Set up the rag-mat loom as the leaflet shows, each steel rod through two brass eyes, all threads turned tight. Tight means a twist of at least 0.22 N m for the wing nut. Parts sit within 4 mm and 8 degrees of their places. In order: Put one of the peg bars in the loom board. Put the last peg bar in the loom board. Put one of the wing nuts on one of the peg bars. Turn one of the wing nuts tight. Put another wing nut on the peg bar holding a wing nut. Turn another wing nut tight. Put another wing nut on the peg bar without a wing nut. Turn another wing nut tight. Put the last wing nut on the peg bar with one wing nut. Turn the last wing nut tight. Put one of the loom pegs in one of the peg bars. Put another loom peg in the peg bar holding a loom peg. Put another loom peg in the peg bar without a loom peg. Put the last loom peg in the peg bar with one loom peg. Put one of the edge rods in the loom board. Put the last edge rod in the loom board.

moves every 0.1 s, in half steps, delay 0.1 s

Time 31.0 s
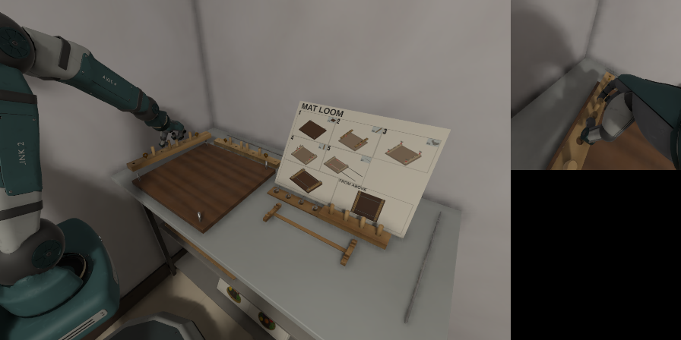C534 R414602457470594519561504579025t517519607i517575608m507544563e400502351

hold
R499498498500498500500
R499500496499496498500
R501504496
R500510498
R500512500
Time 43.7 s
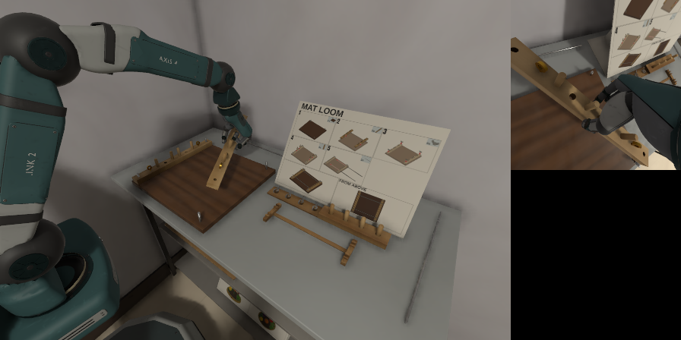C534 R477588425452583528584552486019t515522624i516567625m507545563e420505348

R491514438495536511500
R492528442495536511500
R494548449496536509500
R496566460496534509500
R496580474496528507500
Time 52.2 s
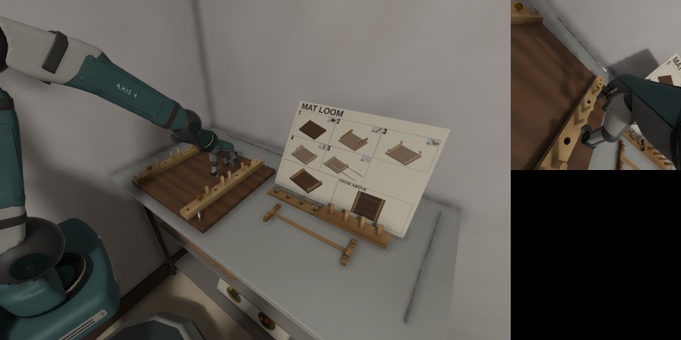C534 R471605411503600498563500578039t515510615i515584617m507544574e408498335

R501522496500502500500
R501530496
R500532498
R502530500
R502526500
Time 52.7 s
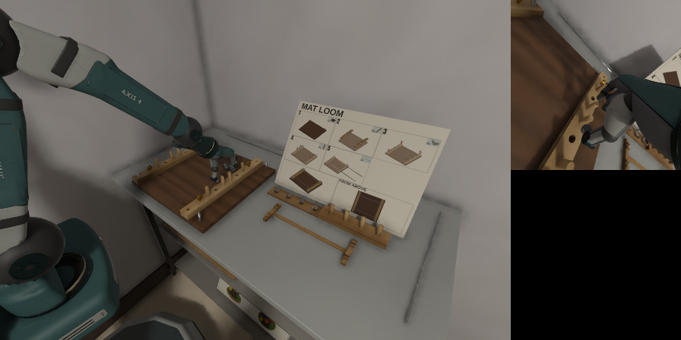C534 R471610410503600498563500577039t515510615i515584617m507544574e410499338

R500514500
hold
hold
Rt501503496i501495492
Rt501505493i501495493
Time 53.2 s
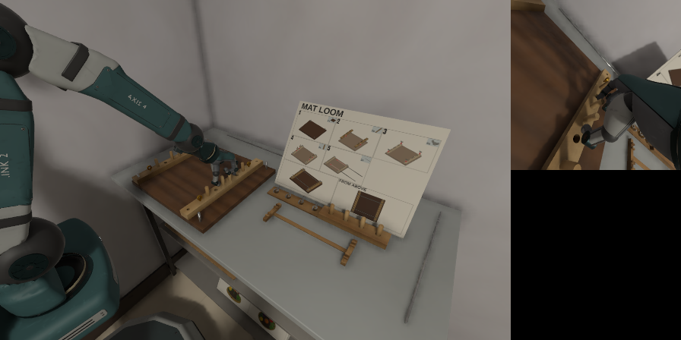C534 R471614410503600498563500577039t515510615i515584617m507544574e412500340

Rt501505493i501496493
Rt500504495i500496497
Rt500503497i500496498
Rt500505498i500496499
Rt501505500i501495500
Rt500501500i500498499
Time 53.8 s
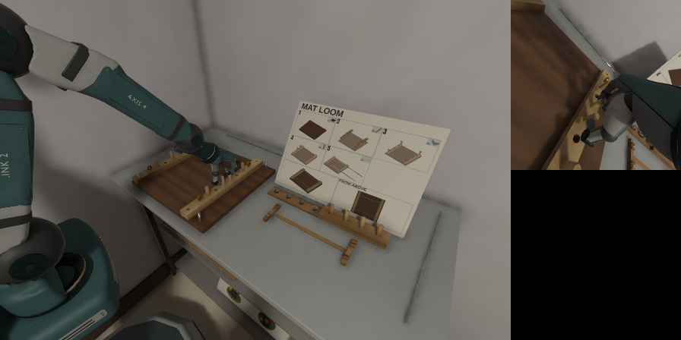C534 R471614410503600498563500577027t516518607i516575608m507544574e412500339

Rt500505499i501494498m500500498
Rt500509498i501490497m500500497
Rt501511497i502489496m500500497
Rt501512497i502489496m500500497
Rm500500497
R500500500m500500497
Rm500500497
R500498500
R500486500m500500497
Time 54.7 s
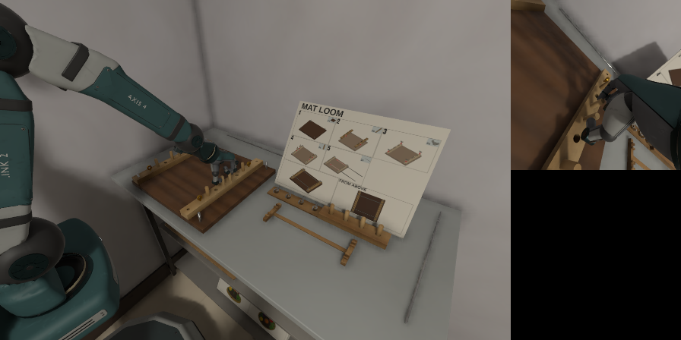C534 R471614410503600498563500577025t516519607i517574607m507544568e412500340

R500470500
R500458500m500500497
R502450499
R512454493498500500500
R522462485496500499500m500501499
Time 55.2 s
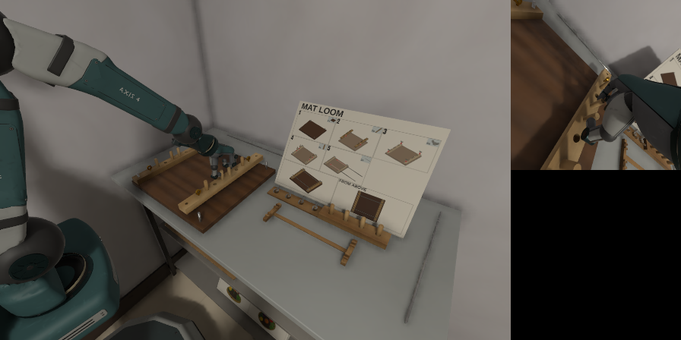C534 R471606410503600498563500577025t516519607i517574607m507544564e409498336

R532480479492498498500
R537492474491498496500
R533500475492498498500
R527500482494500499500
R515500489
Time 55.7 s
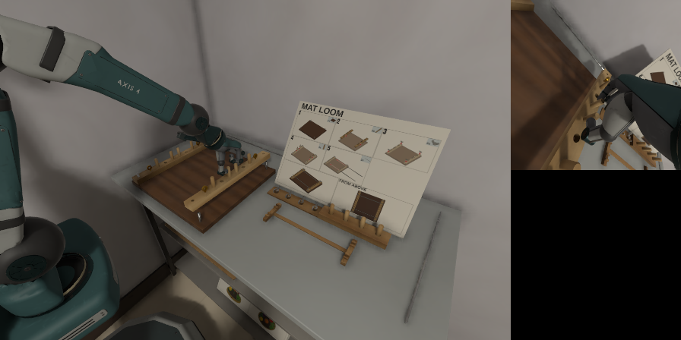C534 R479602405505600492563503578025t516519607i517574607m507545563e409498334

hold
hold
hold
R502500499498498500500
R503502497
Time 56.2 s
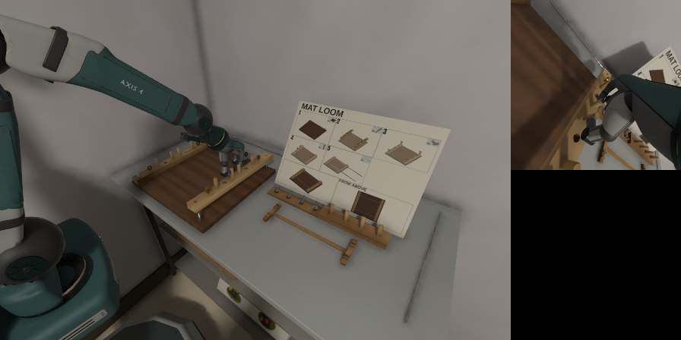C534 R481602404505599490563504578025t516519607i517574607m507545563e410498334

R500506498498498500500
R500510500
R500512500
R500512500
hold
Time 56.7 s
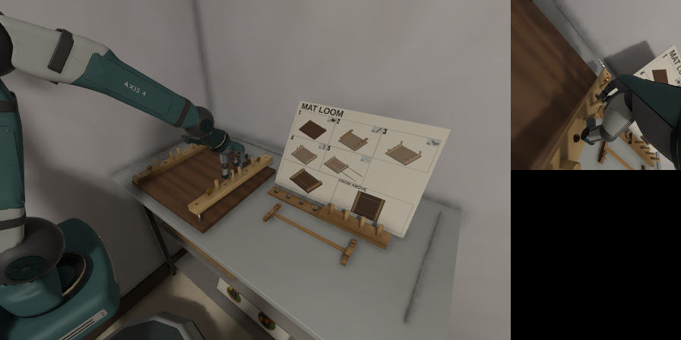C534 R481604404505599489562505579025t516519607i517574607m507545563e411499335

hold
R500498500500500498500
hold
hold
R498504500
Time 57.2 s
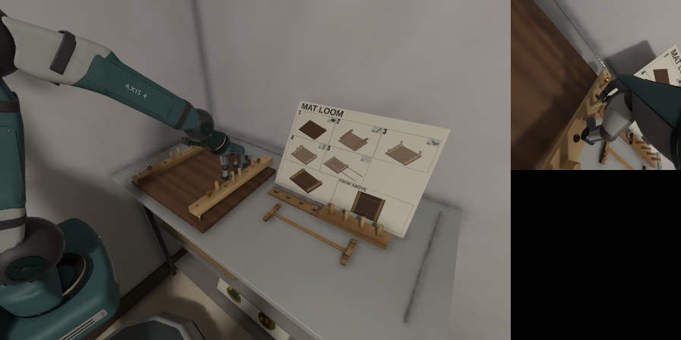C534 R481605404506599490561504579025t516519607i517574607m507545563e411499335

R496508499502502500500
R498512500502502499500
R500510498
R499506498
hold
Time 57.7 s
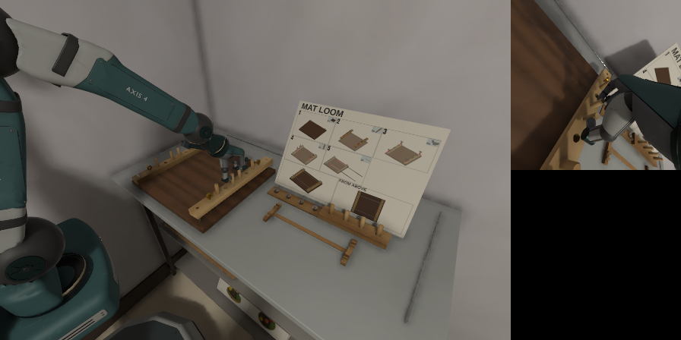C534 R481607403506599491562503578025t516519607i517574607m507545563e412499336

hold
hold
R502506500500500498500
R502512499
R500518498501500496500
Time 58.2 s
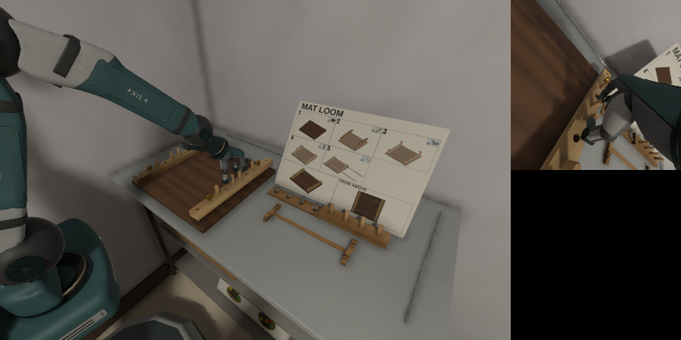C534 R481609403507599491562503578025t516519607i517575607m507545563e412499336

R500520498503500497500
R500520500
R500520500t501508498i501491498
R500514500t500503499i500497499
Rt500499500i500501500
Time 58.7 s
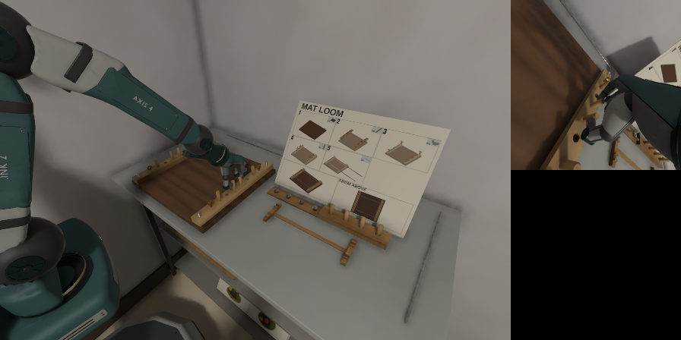C534 R481614403509599492562501578025t516519607i517575608m507545563e414500338

Rt499497501i500503500
Rt499495503i499505503
Rt497491509i499508509m500499505
Rt499494506i499506507m500499506
Rm500500506
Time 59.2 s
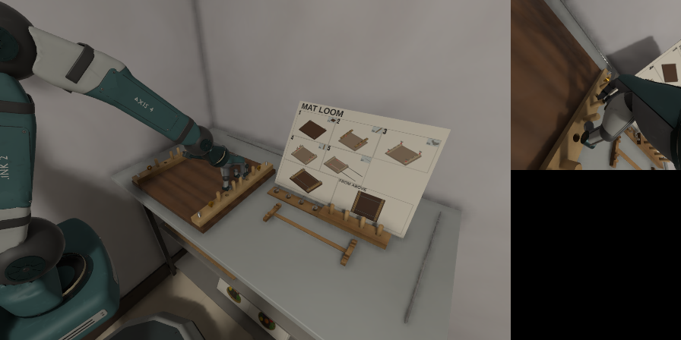C534 R481614403509599492562501578036t515512613i515583614m507544565e415500338

Rm500500506
Rm500500505
Rm500499504
hold
hold
R500482500
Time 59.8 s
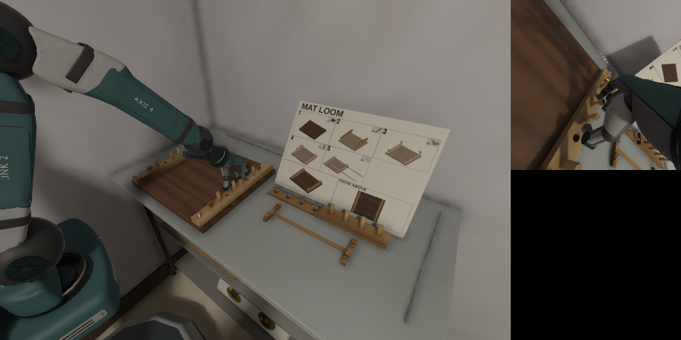C534 R481614403509599492562501578038t515510614i515584615m507543574e415500338

R500464500
R500454500
R499462498
R500476500
hold
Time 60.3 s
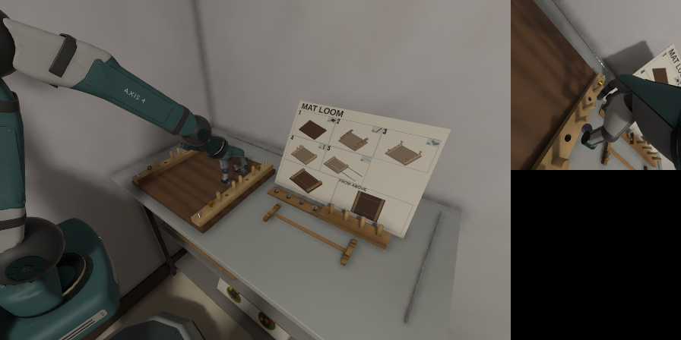C534 R481606403509599492562501578038t515510614i515584615m507543574e411499335

hold
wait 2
Rt501498503i500502503
Rt502492508i499510508
Rt501485509i499517508
Rt501482506i501518504
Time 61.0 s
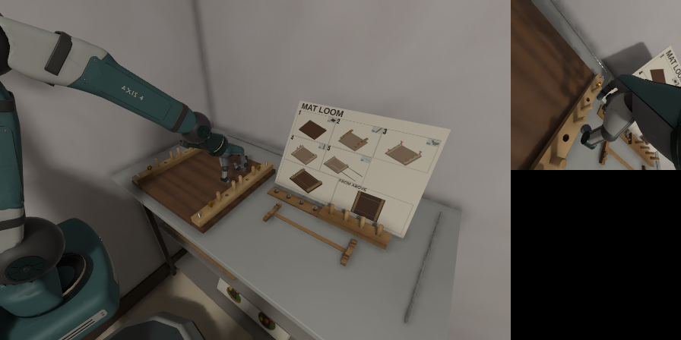C534 R481605403509599492562501578043t516508617i515588619m507543574e410498334

Rt500487502i501510501
Rt500492500i501504500
Rt499496499
hold
hold
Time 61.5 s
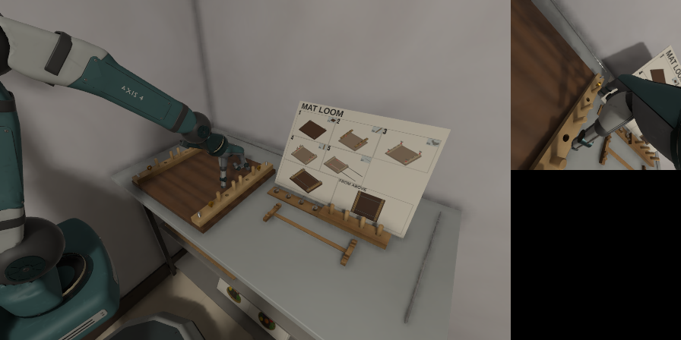C534 R481605403509599492562501578071t516488623i515605624m507543574e410498334

Rt499500500
R503500495500500498500t499514502i500486502
R511500480499500496500t500518502i500482502
R528500472497500495500t500516501
R555502479495502495500t500511500i500489500
